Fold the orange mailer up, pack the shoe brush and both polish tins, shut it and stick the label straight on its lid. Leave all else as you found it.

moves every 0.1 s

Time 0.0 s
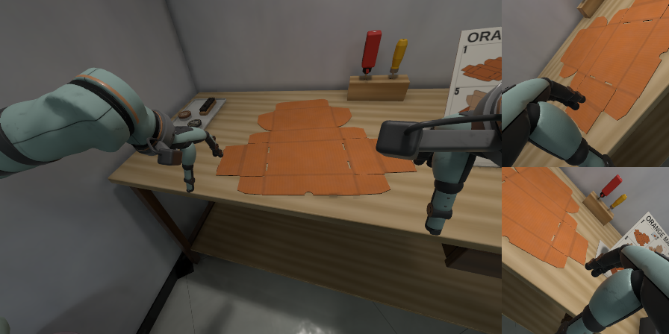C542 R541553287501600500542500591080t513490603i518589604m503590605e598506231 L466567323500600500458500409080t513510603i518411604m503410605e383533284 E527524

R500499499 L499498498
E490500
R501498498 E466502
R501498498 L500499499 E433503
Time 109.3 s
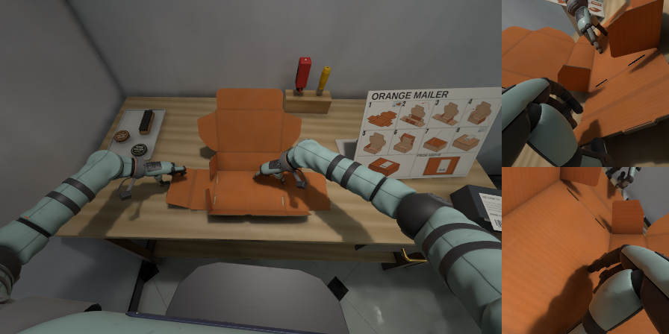C557 R513662340499600504402498519064t512486602i513588604m505536563e581597283 L436653337523597510411525461025t517486590i513434591m505463562e386598259 E505552

Rt503511503 Lt502501499
L502499501
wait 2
Lt501501499
Lt500501500
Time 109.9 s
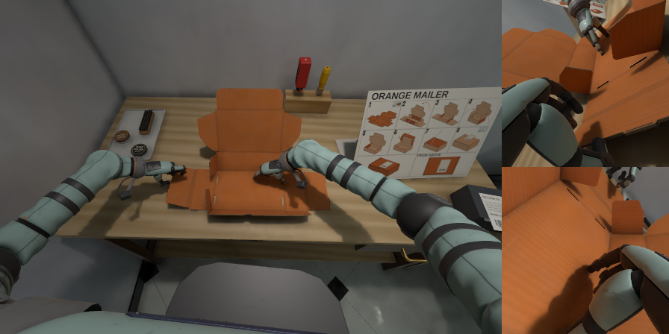C557 R513662340499600504402498519064t512486602i513588604m505536563e581597283 L436653337523597510411525461025t518487590i513434591m505463562e386598259 E505552

hold
hold
Rt503510502 Lt498500500
Lt497500500
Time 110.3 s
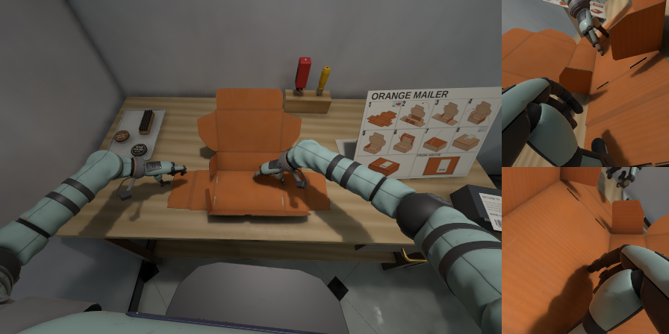C557 R513662340499600504402498519064t512486602i513588604m505536563e581597283 L436653337523597510412525461026t517487590i513434591m505463562e386598259 E505552

L499502500500500501500
L492510497497499507500
Rt503509502 L488518494495497511500
L491522495497497505500
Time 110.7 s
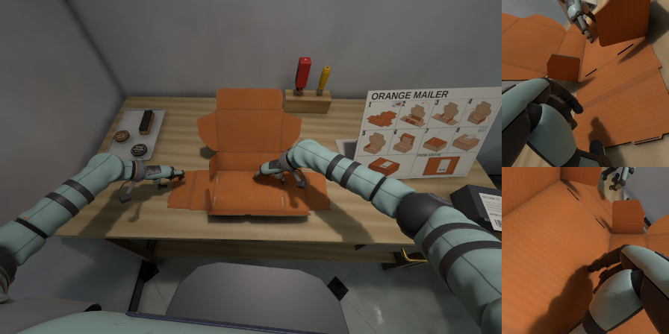C557 R513662340499600504402498519064t512486601i513588604m505536563e581597283 L432659335514599507411515458026t515487590i513434591m505463562e385597259 E505552

L497521498501499499500
L503513500501500498500
Rt504510502 L507504501
L509500501
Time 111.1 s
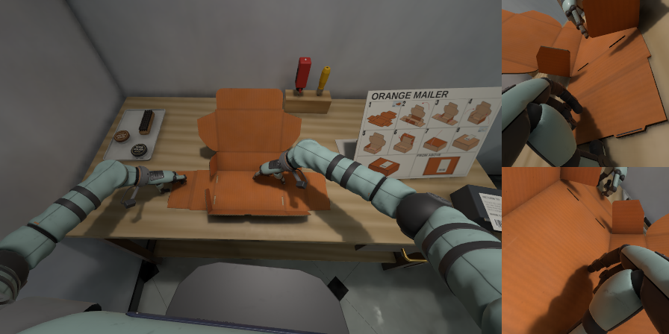C557 R513662340499600504402498519064t512486601i513588604m505536563e581597283 L434664334516598507411518458026t515487590i513434591m505463562e388601258 E505552

L509499501
L509499501
L510498501
L510492501t501497500
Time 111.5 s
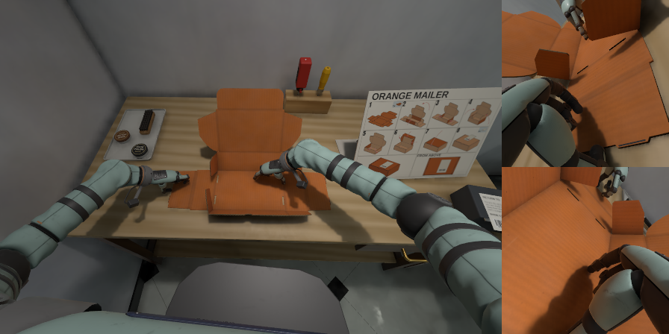C557 R514662340499600504402498519063t512486601i513588604m505536563e581597283 L436663335516598507411517458030t512491591i513434591m505463562e389601259 E505552

Rt504510503 L509486501
Rt504511503 L509483501501499498500t503494498
L508482501502499497500t504492497
Rt504512503 L508483501502500495500t504491496
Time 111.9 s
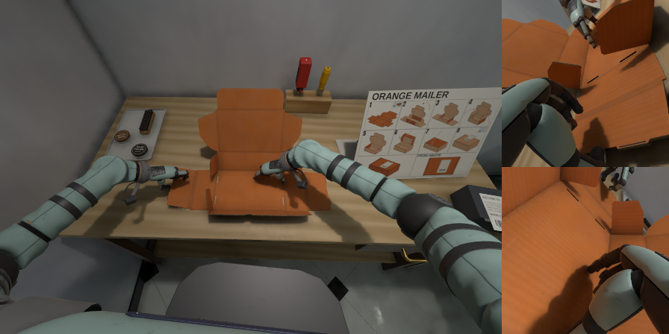C557 R514662340499600504402498519064t512485601i513587604m505536563e582597283 L437656335518598509412520458029t512491592i513434591m505463562e386599258 E505552

Rt504513503 L508486501502500494500
L507492501501500495500t503492496
L506498501
hold
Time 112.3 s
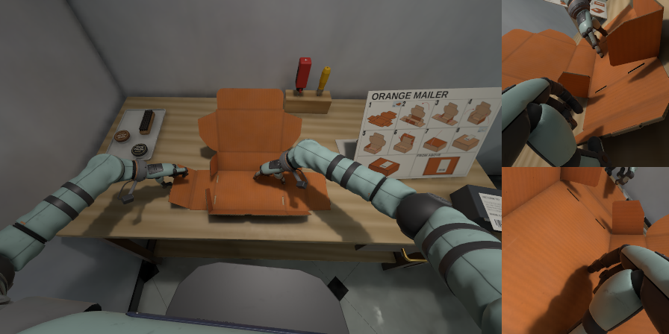C557 R513662341499600504402498519063t512486601i513588604m505536563e581597283 L438652335523597511413525459022t515483588i513434591m505463562e385598257 E505552

Lt501499499
Rt505513503 Lt501500500
Lt500501501
Lt500501501
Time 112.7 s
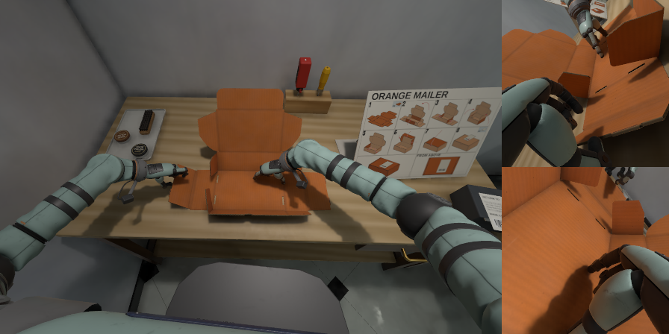C557 R513662341499600504402498519063t512486601i513588604m505536563e581597283 L438652335523597510413525459023t515484589i513434591m505463562e385598257 E505552

Ri502486503 Lt500501501
Lt500501500
hold
Rt505513504
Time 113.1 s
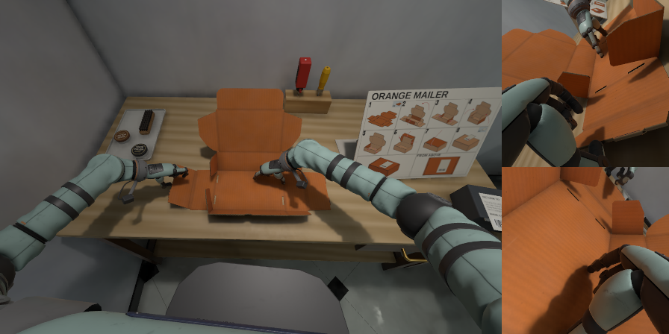C557 R513662340499600504402498519063t512486601i513588604m505536563e581597283 L438652334523597510413525459026t514487590i513434591m505463562e385598257 E505552

Lt501500500
hold
L498506501499499503500t502499500
L487516501496499509500
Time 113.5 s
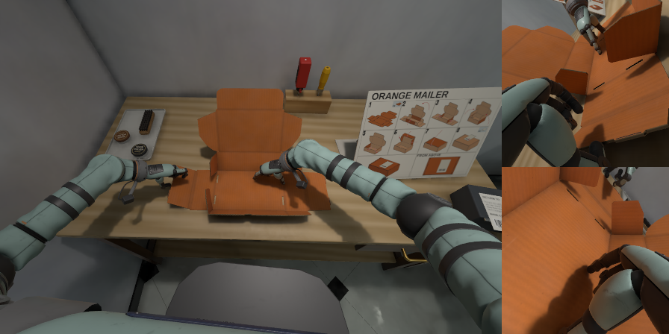C557 R513662340499600504402498519063t512486602i513587604m505536563e581597283 L437655334519598509412521458026t514487590i513434591m505463562e385598257 E505552

L482519501496500509500t503499500
L487512501500500500500t500500501
Rt504513503 L495504500504500492500t498500500
Rt504512503 L498501499506500487500t497500500
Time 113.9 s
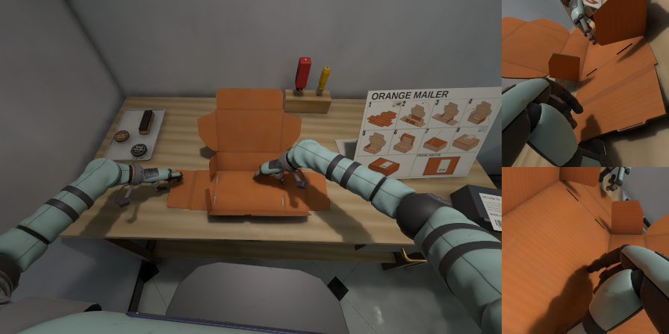C557 R513662340499600504402498519063t513486602i513587604m505536563e581597283 L432659334523597510413525458025t515487590i513434591m505463562e386600256 E505552

Rt504511502 L499501499507499485500
Rt504510502 L499502500508499484500
Rt504509502i501486503 L502501500507500487500
Rt504508501 L506501500
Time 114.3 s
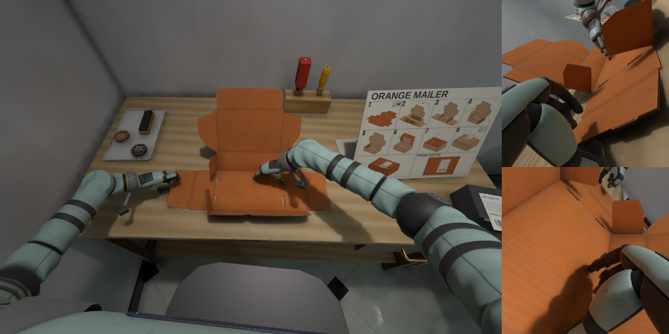C557 R513662340499600504402499519062t513487602i513588604m505536563e581597283 L432660334542589520420546462025t513487590i513434591m505463562e391607252 E505552

Rt503507501 L509501501501500499500
L510501501
Rt504507501 L510500501
Rt503508501i500486503 L511499500
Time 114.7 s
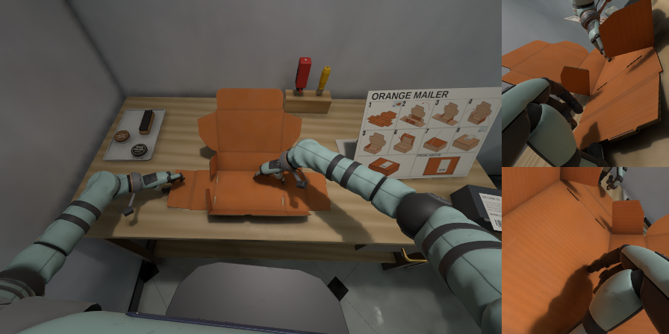C557 R513662340499600504402498519063t513486601i513587604m505536563e581597283 L436660334542589521420547462027t511488591i513434591m505463562e393608252 E505552

L512495501
L512488501t503498500
R503512498t504509502 L512483501
L512481501t505496499
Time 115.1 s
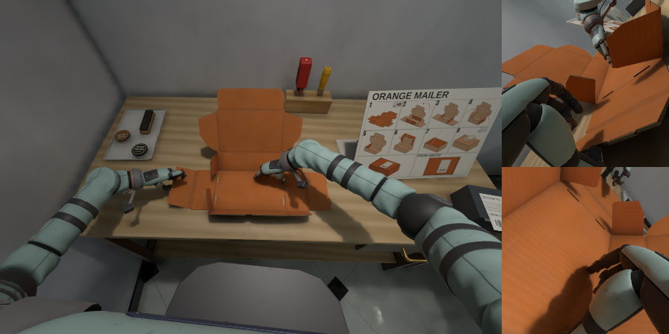C557 R514662340499600504402498519062t512486601i512587604m505536563e582597283 L439654334542589520420546462027t512488591i513434591m505463562e391606251 E505552

Rt504510503i502487503 L510485501t506496499
L503492501
R503512498t504510502
Rt503508501
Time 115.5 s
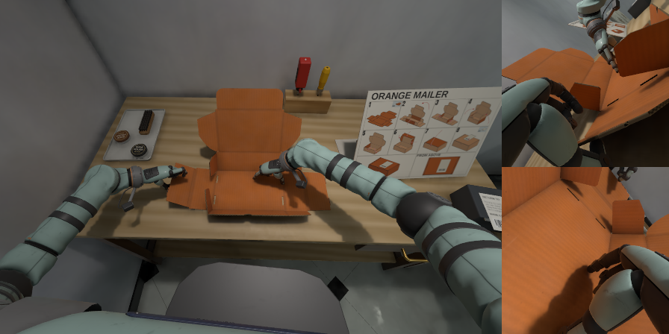C557 R513661340500600504402499519061t513488602i513588604m505536563e581597283 L440652334542588521420547462024t516486590i513434591m505463562e390605251 E505552

Rt504507501 L501499501
hold
Lt499500500
Rt504507501
L503495500498500503500t498501500
L505490501496500507500
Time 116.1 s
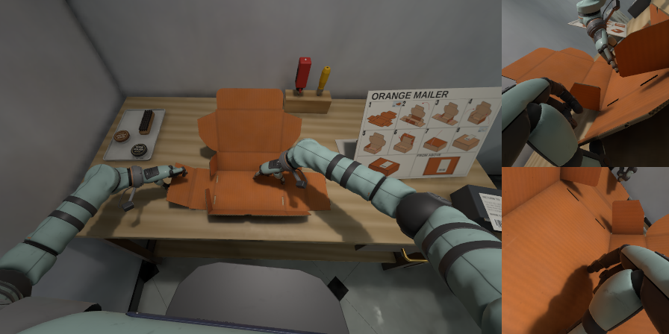C557 R513661340499600504402499519062t513487602i513587604m505536563e581597283 L440651334541589520419545461025t515486590i513434591m505463562e389604251 E505552

L509485501499500502500t498501500
Rt503507501 L514480500504501492500
L520476500505502488500
Rt503508502 L524474500505503489500
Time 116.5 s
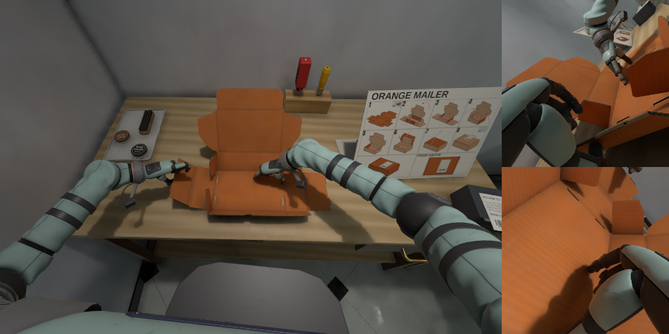C557 R513661340499600504402499519062t513487601i513587604m505536563e581597283 L446643334546586521422551464026t513488590i513434591m505463562e389604251 E505552

L527475499504504491500
L530477499503505493500t501499500
Rt504509502 L533481500502506494500
Rt504510502 L536485500502506494500
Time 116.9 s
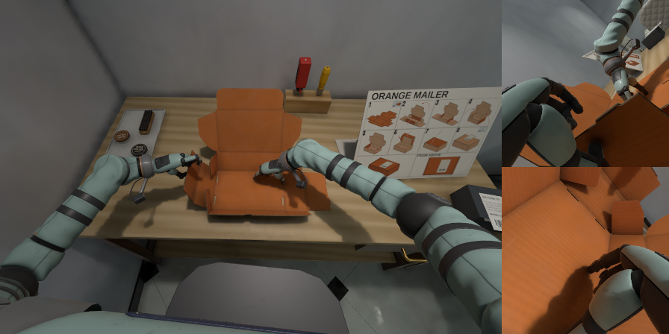C557 R513661340499600504402498519062t513487601i513587604m505536563e581597283 L458633334557579522426561472026t513487590i513434591m505463562e392606253 E505552

L538492499502505494500t502499500
L538497500501503495500t501500500
L527500500e511506507
L512500501e503501503
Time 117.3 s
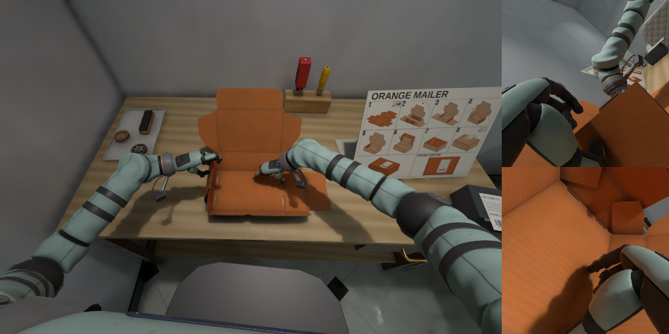C557 R513661340499600504402499519062t513487602i513587604m505536563e580597283 L473631333563575520429566477025t514487590i513434591m505463562e398610256 E505552

Rt503510503i500487503 L494499502499496502500e493496496
L479498502498491505500
Rt503511503 L473497503497488507500
L473498503496487508500
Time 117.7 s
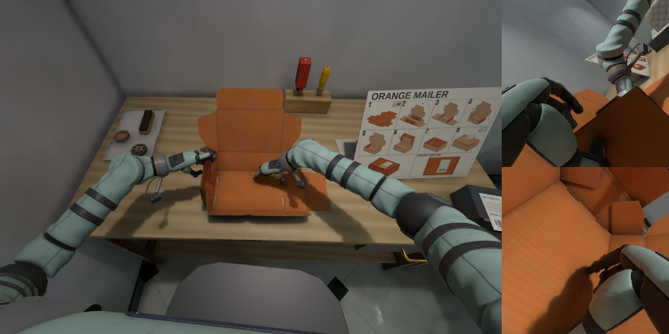C557 R513661340499600504402498519062t513487602i513586605m505536563e581597283 L466630334556579525428561467026t514487590i513434591m505463562e392607253 E505552

L474499503495488509500
L476500503494490510500
L478501504494490510500
Rt504511502 L479502504494490510500
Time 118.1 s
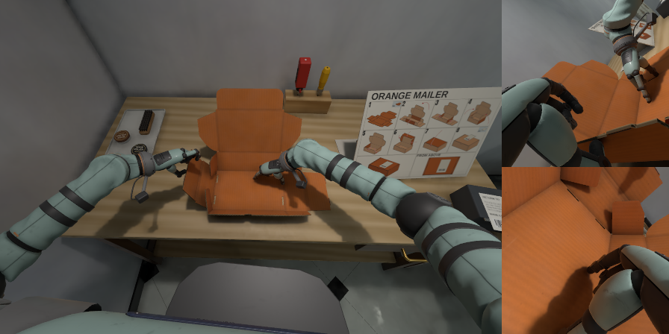C557 R513662340499600504402499519062t513487602i513587605m505536563e581597283 L454631335539588526427547450026t514487590i513434591m505463562e382597252 E505552

L485501502496493507500t499500500
Rt504510502 L494500501498497503500
hold
hold
